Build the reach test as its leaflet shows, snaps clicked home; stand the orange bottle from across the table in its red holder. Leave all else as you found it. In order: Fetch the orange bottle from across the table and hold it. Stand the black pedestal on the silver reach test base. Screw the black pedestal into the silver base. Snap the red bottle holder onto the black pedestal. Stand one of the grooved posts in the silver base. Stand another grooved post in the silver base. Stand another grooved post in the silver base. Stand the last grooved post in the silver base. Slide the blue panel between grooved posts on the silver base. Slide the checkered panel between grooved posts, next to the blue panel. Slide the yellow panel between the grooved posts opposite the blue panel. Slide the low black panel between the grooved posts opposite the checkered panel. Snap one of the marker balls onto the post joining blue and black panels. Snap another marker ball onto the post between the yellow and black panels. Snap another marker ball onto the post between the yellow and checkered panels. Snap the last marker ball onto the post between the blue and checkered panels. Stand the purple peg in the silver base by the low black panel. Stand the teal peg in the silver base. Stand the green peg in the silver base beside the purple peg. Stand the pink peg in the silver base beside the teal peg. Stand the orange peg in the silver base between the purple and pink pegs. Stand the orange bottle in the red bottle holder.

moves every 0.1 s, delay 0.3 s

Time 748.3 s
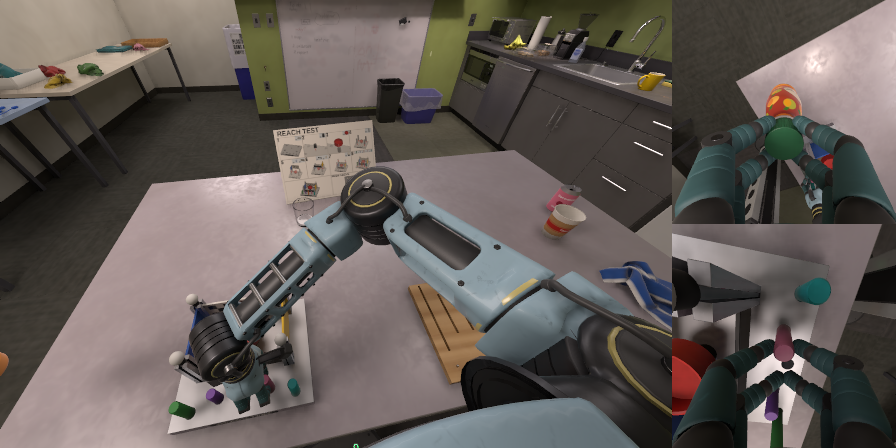C545 R458652277501600498535498406014t519485631i519515631m481506627r481493627e516564315 L347574274500600500528500596016t519516630i519484630m481488630r481512630e378546209

Li507536476m508528484r508471483
Li507536476m508528484r508471483
Li507536475m508528484r508471482
Li507536475m508528484r508471482
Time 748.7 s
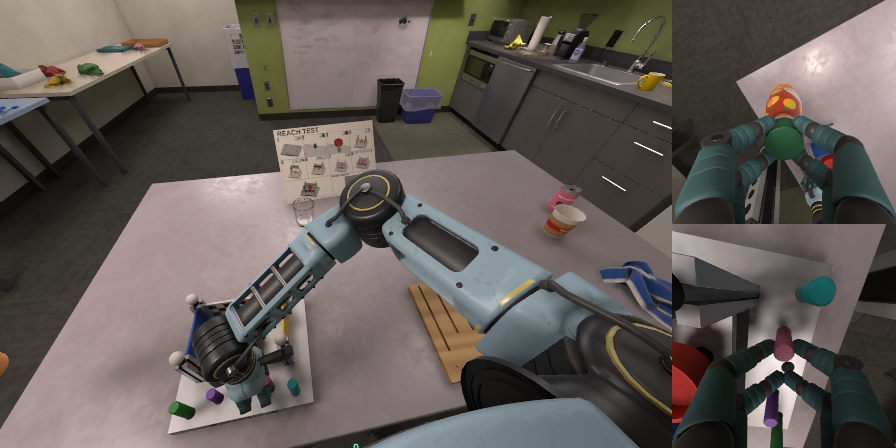C545 R458654276501600498535498406014t519485631i519515631m481506627r481493627e516565315 L347574274500600500528500596016t519516630i519484630m481488630r481512630e378546209

Li507536476m508528484r508471483
Rt500508498i500487495r500503499 Li507536476m508528484r508471483
Rt500503499i500495498m500499499r500501499 Li507536476m508528484r508471483
Rt500499500i500501500m500501500r500499500 Li507536475m508528484r508471482
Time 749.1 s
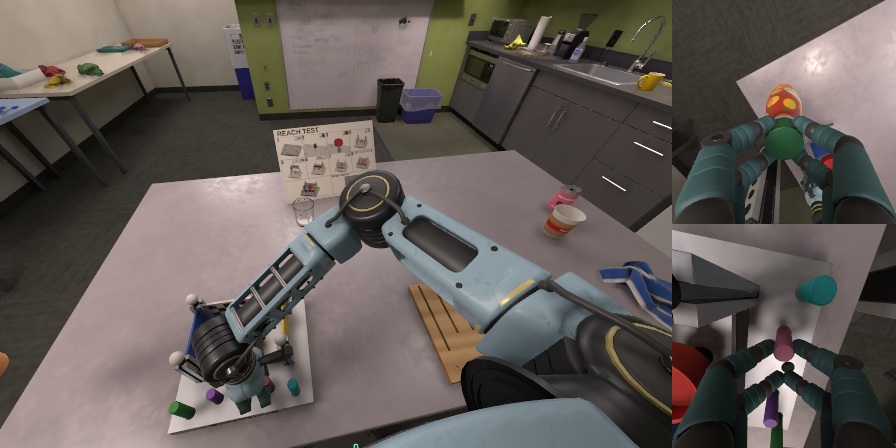C545 R458654276501600498535498406014t519485631i519515631m481506627r481493627e516565315 L347574274500600500528500596016t519516630i519484630m481488630r481512630e378546209

R502498500t500497500i500503500m500503500r500497500 Li507536475m508528484r508471482
R502497500t500495500i500505500m500505501r500495501 Li507536476m508528484r508471483
R502490499501500501500t500493500i500507500m500511502r500490502 Li507536476m508528484r508471483
R502482499502500501500t500496500i500505500m500512503r500489503 Li507536476m508528484r508471483
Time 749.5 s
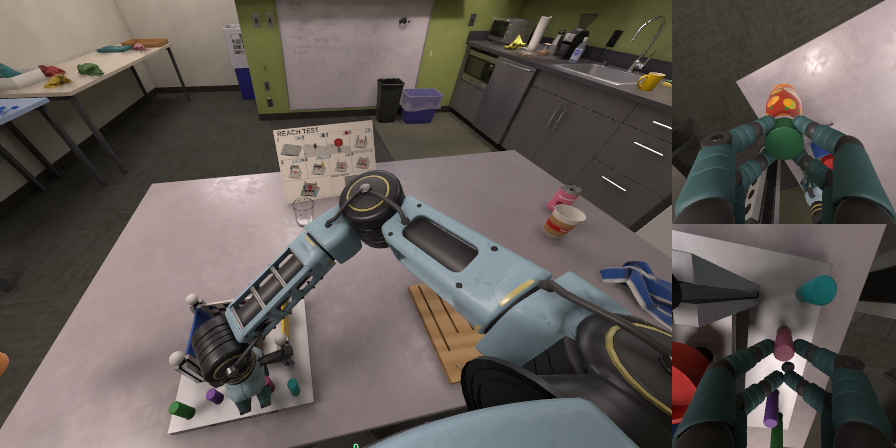C545 R458654276501600498535498406017t519483631i519517631m481507627r481492627e516565315 L347575274500600500528500596016t519516630i519484630m481488630r481512630e378546209

R502468499t500498500i500502500m500510503r500491503 Li507536475m508528484r508471482
R502456500m500506502r500494502 Li507536475m508528484r508471482
R505443503501500501500m500504501r500496501 Li507536476m508528484r508471483
R509434507 Li507536476m508528484r508471483
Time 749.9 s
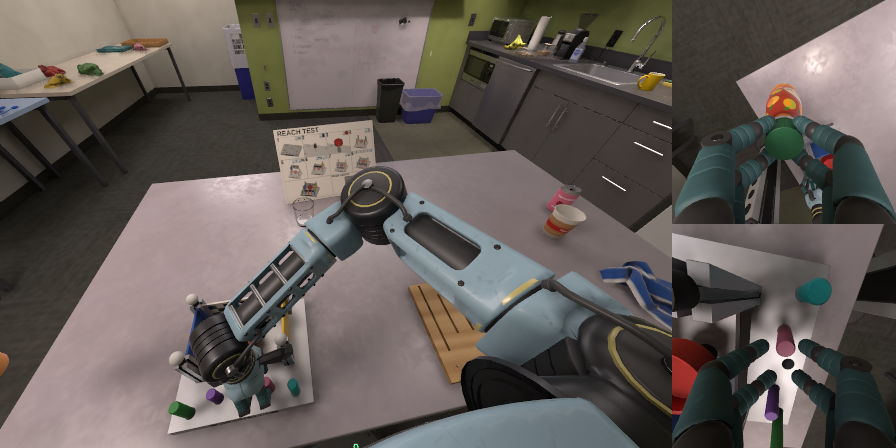C545 R458650276500600499535499406030t519477631i519523631m481519630r481481630e517562315 L347575274500600500528500596016t519516630i519484630m481488630r481512630e378546209

R518434515 Li507536476m508528484r508471483
R528439525 Li507536475m508528484r508471482
R540456535500499499500 Li507536475m508528484r508471482
R549473544500498499500 Li507536476m508528484r508471483
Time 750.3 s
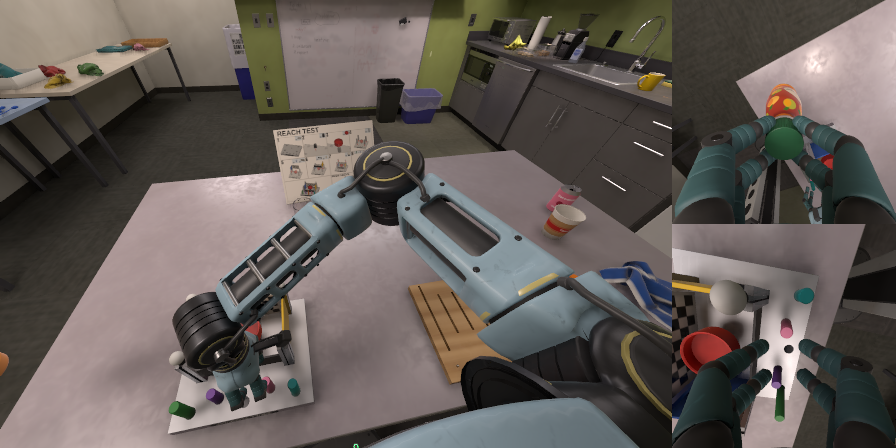C545 R460631279499600500535501406030t519477631i519523631m481522631r481478631e522552318 L347575274500600500528500596016t519516630i519484630m481488630r481512630e378546209

R556488548e569491512 Li507536476m508528484r508471483
R560497550499498499500 Li507536476m508528484r508471483
R563500549 Li507536475m508528484r508471482
R565502547500498499500 Li507536475m508528484r508471482
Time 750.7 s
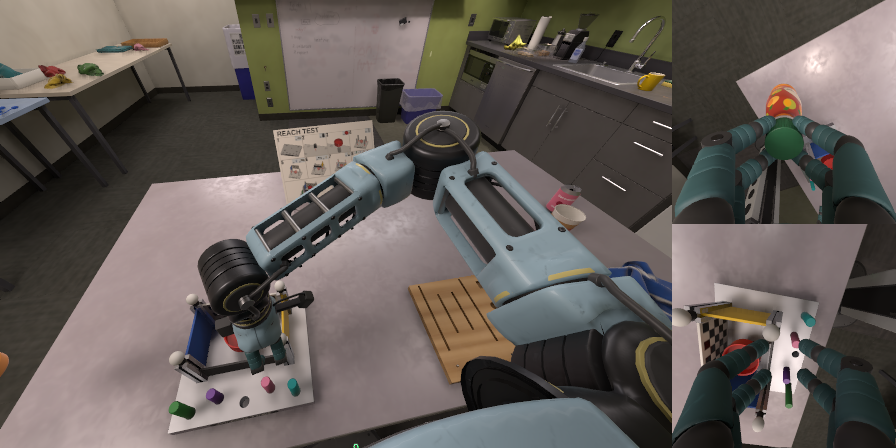C545 R471621289499600500536501407030t519477631i519523631m481523631r481478631e535547322 L347575274500600500528500596016t519516630i519484630m481488630r481512630e378546209

R566502545 Li507536476m508528484r508471483
R567502544500498499500 Li507536476m508528484r508471483
R568502542e572510476 Li507536476m508528484r508471483
R570503540500498499500e569511470 Li507536475m508528484r508471482
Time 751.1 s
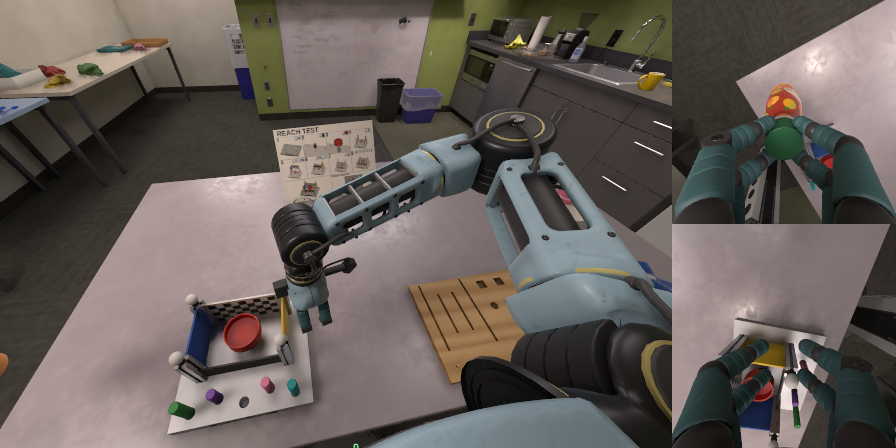C545 R489620304499600500538500407030t519477631i519523631m481523631r481478631e559546323 L346574274500600500528500596016t519516630i519484630m481488630r481512630e378546209

R571503538e567513464 Li507536475m508528484r508471482
R573503536501498499500e562515459 Li507536476m508528484r508471483
R574503533 Li507536476m508528484r508471483
R574503531501498499500 Li507536476m508528484r508471483
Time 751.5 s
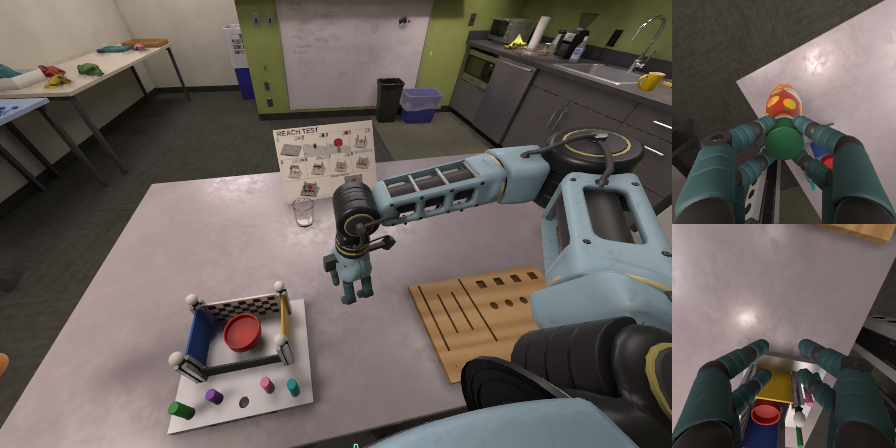C545 R511621319499600500540500408030t519477631i519523631m481523631r481478631e587551314 L346575274500600500528500596016t519516630i519484630m481488630r481512630e377546209

R575503529 Li507536475m508528484r508471482
R576503526500498499500 Li507536475m508528484r508471482
R578503524 Li507536476m508528484r508471483
R579503521500498498500 Li507536476m508528484r508471483
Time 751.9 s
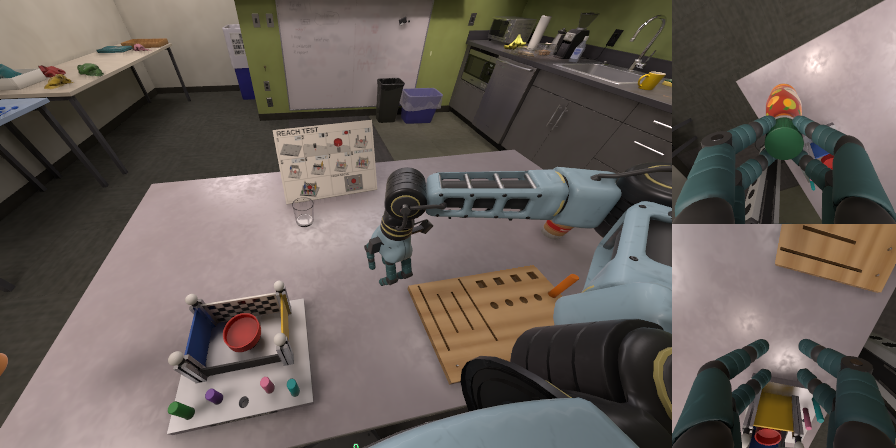C545 R530622328499600500541501409030t519477631i519523631m481523631r481478631e601554304 L346574274500600500528500596016t519516630i519484630m481488630r481512630e377546209

R579504519 Li507536476m508528484r508471483
R580504516500498499500e516517459 Li507536475m508528484r508471482
R580503514 Li507536475m508528484r508471482
R581503511500498499500 Li507536476m508528484r508471483
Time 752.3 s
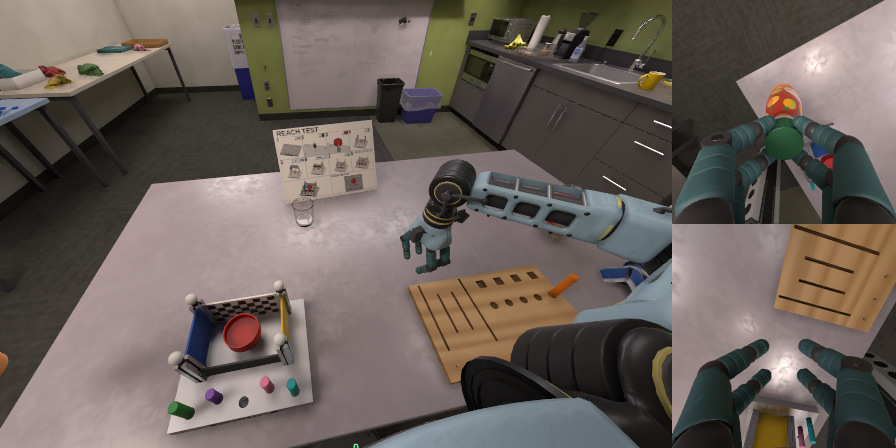C545 R553622336499600500543500410030t519477631i519523631m481523631r481478631e612561288 L346574274500600500528500596016t519516630i519484630m481488630r481512630e377546209

R581503508 Li507536476m508528484r508471483
R581503505e505510474 Li507536476m508528484r508471483
R581503503500498499500e504508477 Li507536475m508528484r508471482
R581503501e503506480 Li507536475m508528484r508471482
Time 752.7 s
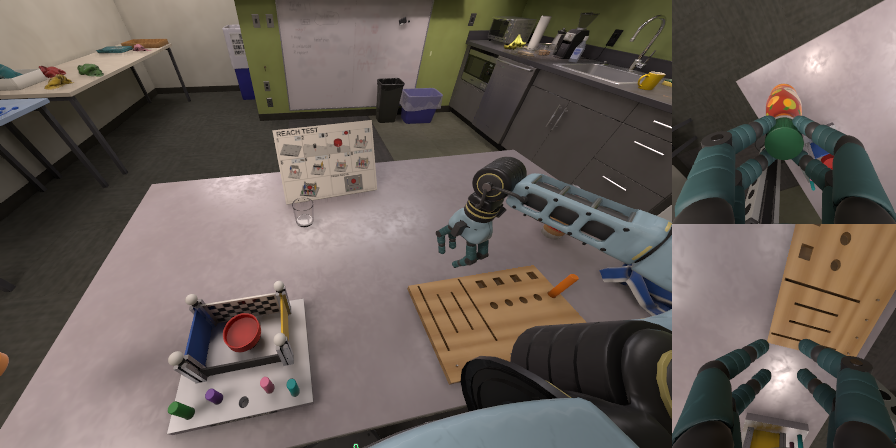C545 R576623341498600500545500411030t519477631i519523631m481523631r481478631e616566276 L346574274500600500528500596016t519516630i519484630m481488630r481512630e377546209

R581504498500498499500e502504484 Li507536476m508528484r508471483
R582503496e501504488 Li507536476m508528484r508471483
R581504494500498498500 Li507536476m508528484r508471483
R581504492 Li507536475m508528484r508471482
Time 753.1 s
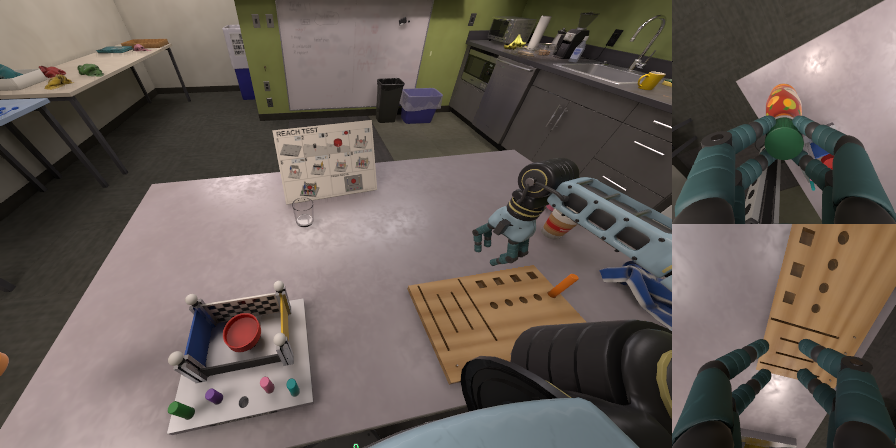C545 R600624342498600500546500411030t519477631i519523631m481523631r481478631e618568268 L346574274500600500528500596016t519516630i519484630m481488630r481512630e377546209

R580506489500498499500 Li507536475m508528484r508471482
R580507487501498499500e500500503 Li507536476m508528484r508471483
R578511485 Li507536476m508528484r508471483
R574516485 Li507536476m508528484r508471483
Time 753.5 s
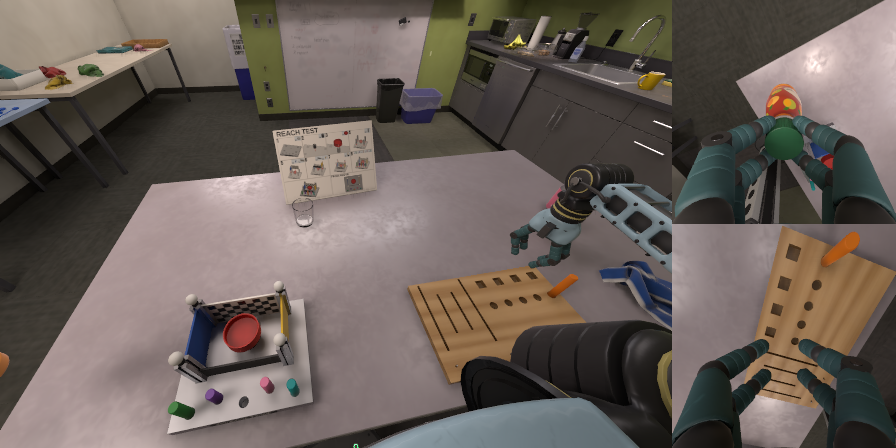C545 R624625341499600499548500412030t519477631i519523631m481523631r481478631e618569265 L346575274500600500528500596016t519516630i519484630m481488630r481512630e377546209

R562522486500499498500 Li507536475m508528484r508471482
R548527488500499498500 Li507536475m508528484r508471482
R531527491 Li507536476m508528484r508471483
R518523494 Li507536476m508528484r508471483
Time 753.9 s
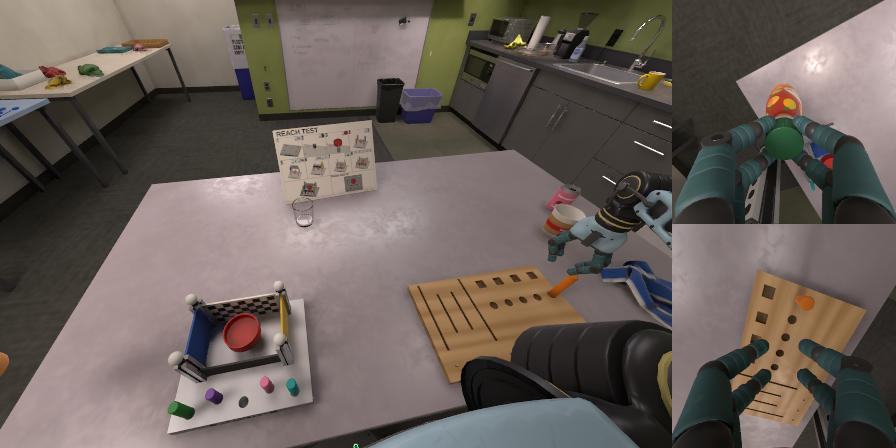C545 R649630337498600500549501413030t519477631i519523631m481523631r481478631e618568269 L346574274500600500528500596016t519516630i519484630m481488630r481512630e377546209

R509516496 Li507536475m508528484r508471482
R504510498 Li507536475m508528484r508471482
R502506499 Li507536476m508528484r508471483
Li507536476m508528484r508471483
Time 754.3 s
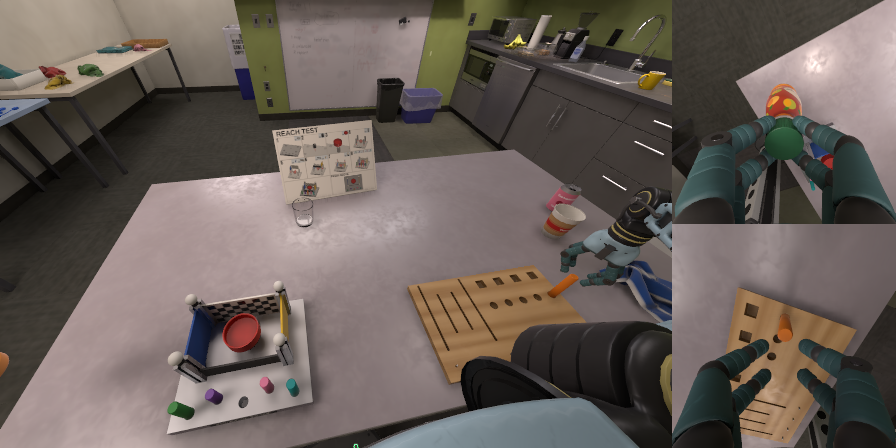C545 R657637336499600500550500413030t519477631i519523631m481523631r481478631e617568272 L346574274500600500528500596016t519516630i519484630m481488630r481512630e377546209

Li507536475m508528484r508471482
Li507536475m508528484r508471482
Li507536476m508528484r508471483
Li507536476m508528484r508471483
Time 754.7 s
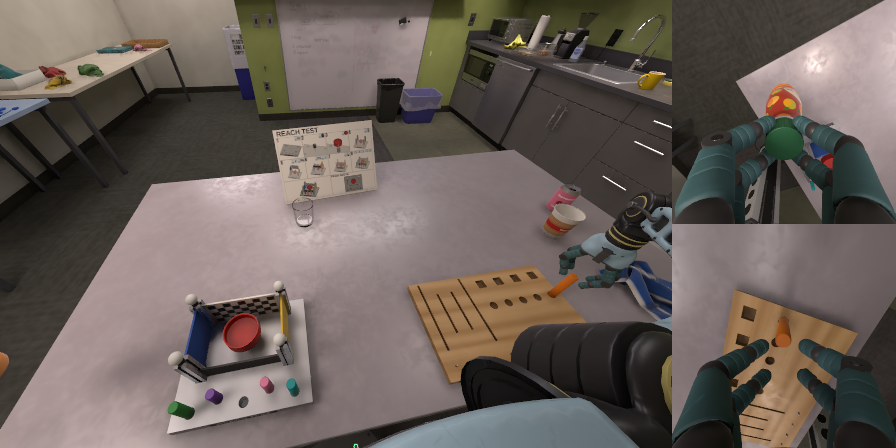C545 R657639336500600500550500413030t519477631i519523631m481523631r481478631e617568272 L346574274500600500528500596016t519516630i519484630m481488630r481512630e377546209

Li507536475m508528484r508471482
Li507536475m508528484r508471482
Li507536476m508528484r508471483
R499500498 Li507536476m508528484r508471483
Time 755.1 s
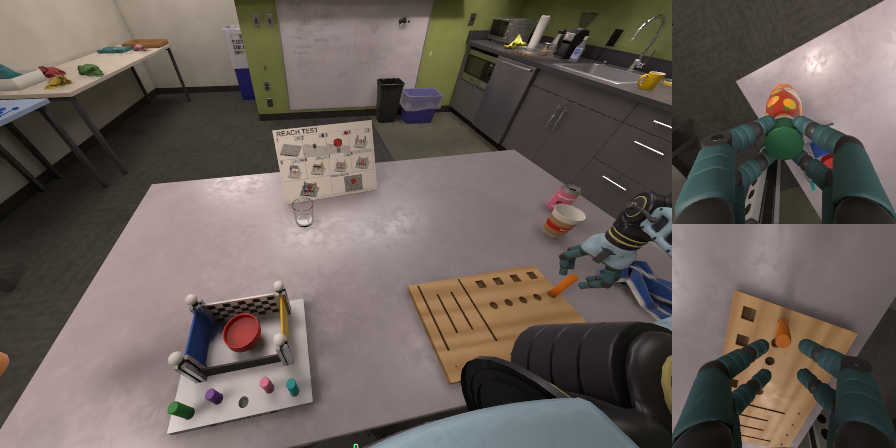C545 R657639336500600500550500413030t519477631i519523631m481523631r481478631e617568272 L346574274500600500528500596016t519516630i519484630m481488630r481512630e377546209

Li507536475m508528484r508471482
Li507536475m508528484r508471482
Li507536476m508528484r508471483
Li507536476m508528484r508471483
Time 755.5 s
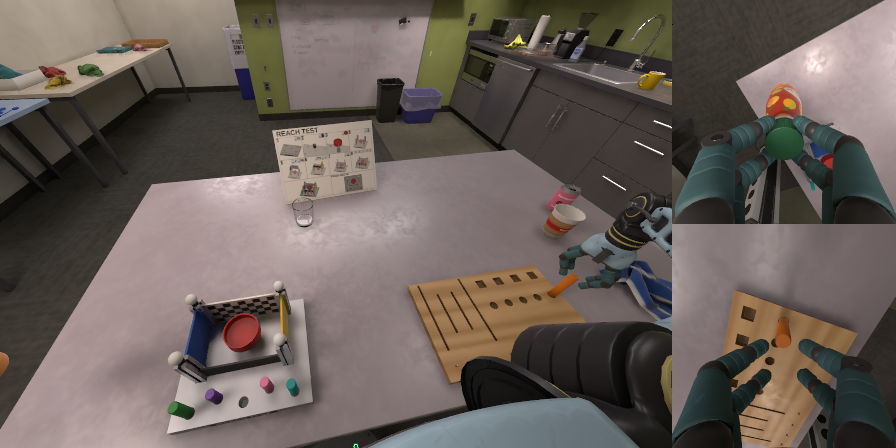C545 R657639335500600500550500413030t519477631i519523631m481523631r481478631e617569272 L346574274500600500528500596016t519516630i519484630m481488630r481512630e377546209

Li507536475m508528484r508471482
Li507536475m508528484r508471482
R500504499 Li507536476m508528484r508471483
R500513500e498505505 Li507536476m508528484r508471483
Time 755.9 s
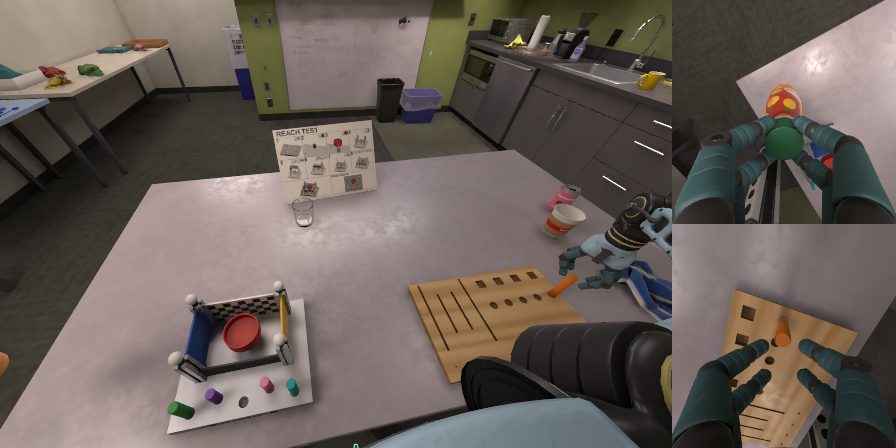C545 R657639335500600500550500413030t519477631i519523631m481523631r481478631e617569272 L346574274500600500528500596016t519516630i519484630m481488630r481512630e377546209

R499524500500499500500 Li507536475m508528484r508471482
R499532500 Li507536475m508528484r508471482
R500532499 Li507536476m508528484r508471483
R501526499 Li507536476m508528484r508471483
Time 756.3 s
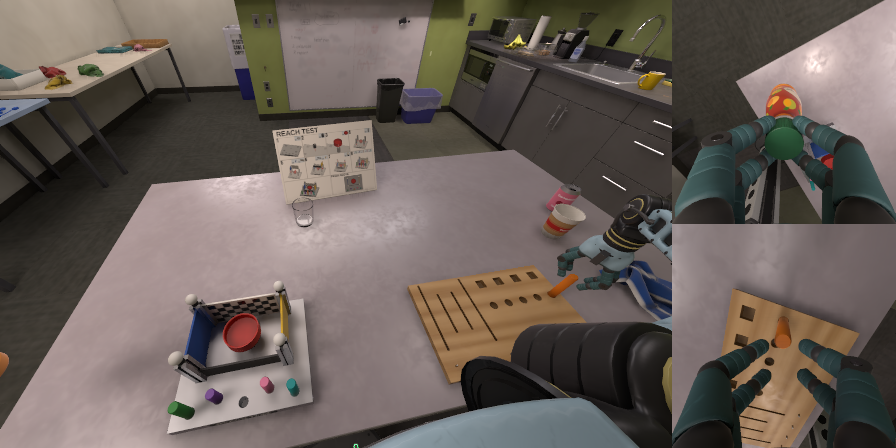C545 R657641336500600500550500413030t519477631i519523631m481523631r481478631e617569272 L346574274500600500528500596016t519516630i519484630m481488630r481512630e377546209

R501518499 Li507536475m508528484r508471482
Li507536475m508528484r508471482
Li507536476m508528484r508471483
Li507536476m508528484r508471483
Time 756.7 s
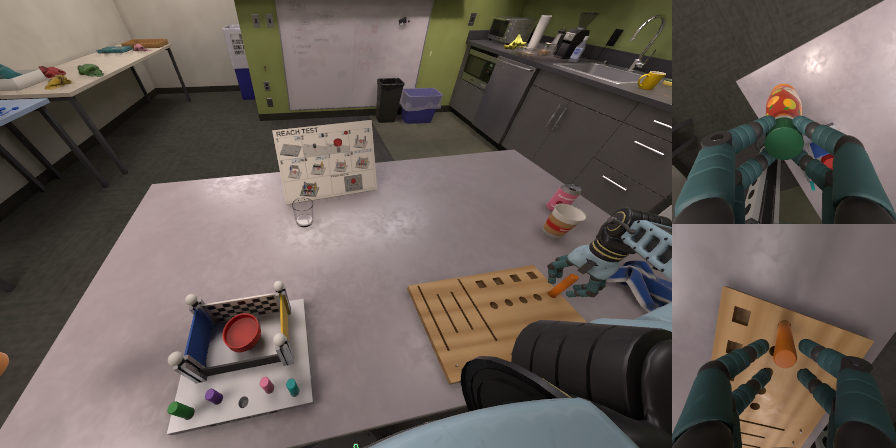C545 R657650336500600500551500414030t519477631i519523631m481523631r481478631e615571276 L346574274500600500528500596016t519516630i519484630m481488630r481512630e377546209

Li507536475m508528484r508471482
Li507536475m508528484r508471482
Li507536476m508528484r508471483
Rt500505500i500495500m500495500r500504500 Li507536476m508528484r508471483
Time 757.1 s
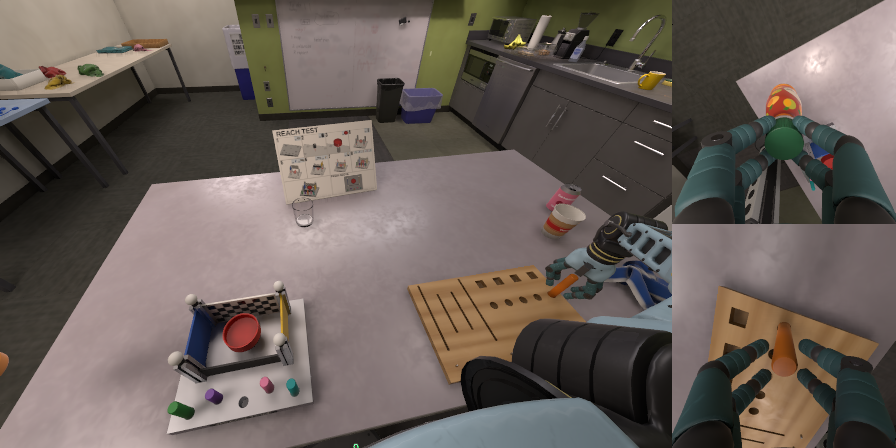C545 R657652336500600500551500414030t519477631i519523631m481523631r481478631e615571277 L346574274500600500528500596016t519516630i519484630m481488630r481512630e377546209

Li507536475m508528484r508471482
Rt500505500i500495500m500495500r500504500 Li507536475m508528484r508471482
Rt500505500i500495500m500495500r500504500 Li507536476m508528484r508471483
Rr500504500 Li507536476m508528484r508471483
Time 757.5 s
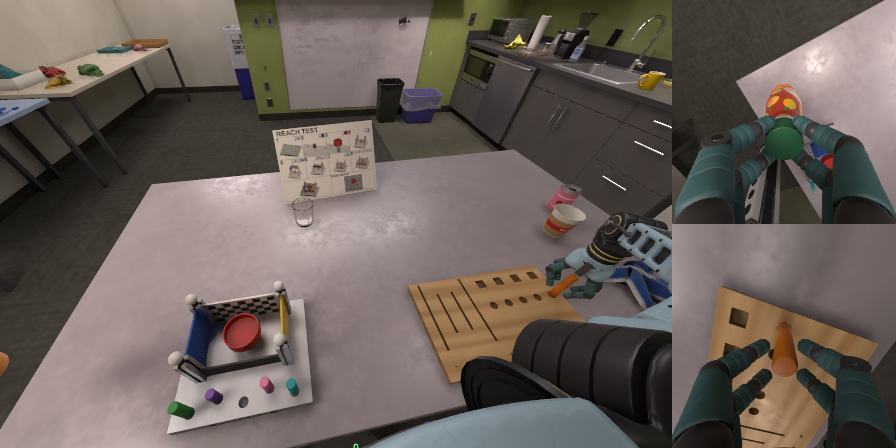C545 R657652336500600500551500414023t519481631i519520631m481520631r481480631e615571277 L346574274500600500528500596016t519516630i519484630m481488630r481512630e377546209

Rt500503499i500496499m500496499r500504499 Li507536475m508528484r508471482
Rt500506497i500489496m500491496r500509497 Li507536475m508528484r508471482
Rt500510496i500483493m500486494r500514494 Li507536476m508528484r508471483
R500495499 Li507536476m508528484r508471483
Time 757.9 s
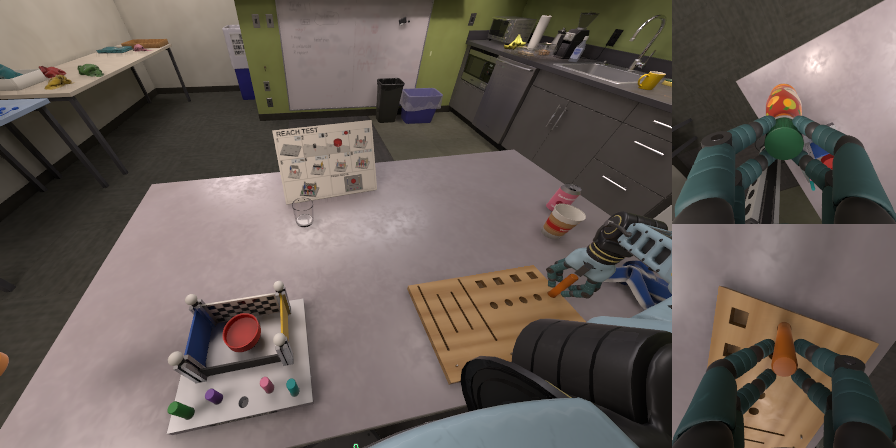C545 R657652336500600500551500414017t519484631i519517631m481515631r481484631e615571277 L346574274500600500528500596016t519516630i519484630m481488630r481512630e377546209

R500486499t500511497i500483494m500492497r500508497 Li507536476m508528484r508471483
R497475499t500511496 Li507536475m508528484r508471482
R492463500 Li507536475m508528484r508471482
R480457502500499500500t500509496i500485494m500496498r500504498e507496478 Li507536476m508528484r508471483
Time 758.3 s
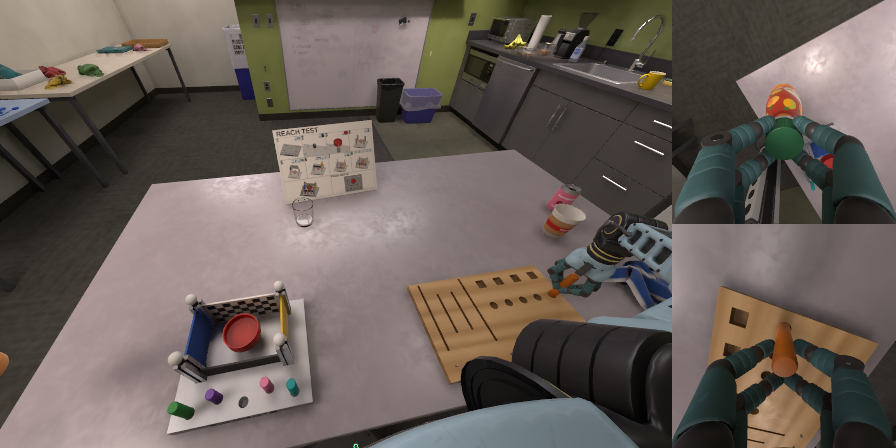C545 R657651336500600500551500414015t519485631i519516631m481506627r481493627e615571276 L346574274500600500528500596016t519516630i519484630m481488630r481512630e377546209

R464455505500497500500t500507497i500487495m500498499r500502499e506497474 Li507536476m508528484r508471483
R449458506500495500500t500506498i500489496m500499500r500501500e505499474 Li507536475m508528484r508471482
R437464507500494500500r500501500e504498479 Li507536475m508528484r508471482
R430471507500494500500t500507498i500487495m500498499r500502499e502500483 Li507536476m508528484r508471483
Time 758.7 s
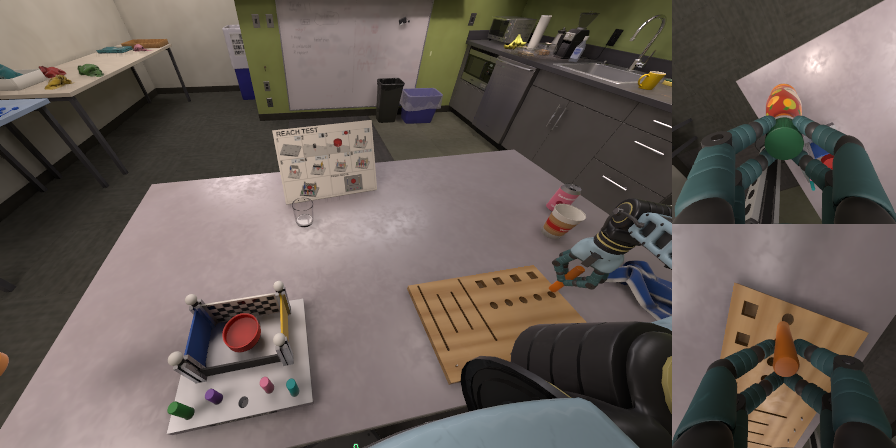C545 R651640337500600500552500414015t519485630i519516631m481506627r481493628e617569270 L346574274500600500528500596016t519516630i519484630m481488630r481512630e377546209

R426477506500494501500e501501491 Li507536476m508528484r508471483
R424481504500494501500i500488495m500498499r500502499e500501496 Li507536475m508528484r508471482
R422484503499493501500t500507498i500489496m500499500r500501500e500499501 Li507536475m508528484r508471482
R422486501499493501500e500497505 Li507536476m508528484r508471483
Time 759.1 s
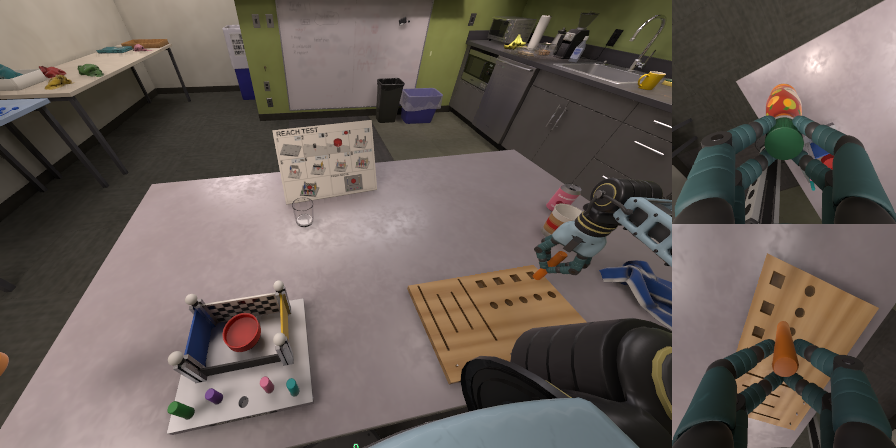C545 R634631339501600500556500417015t519485631i519516631m481506628r481493628e618569264 L346574274500600500528500596016t519516630i519484630m481488630r481512630e377546209

R422488499499493501500t500506498i500490496m500499500r500500499e499498511 Li507536476m508528484r508471483
R421488497500493502500i500491497m500501500r500499500 Li507536475m508528484r508471482
R421489495500493502500t500505498i500492497 Li507536475m508528484r508471482
R422489492500493502500 Li507536476m508528484r508471483
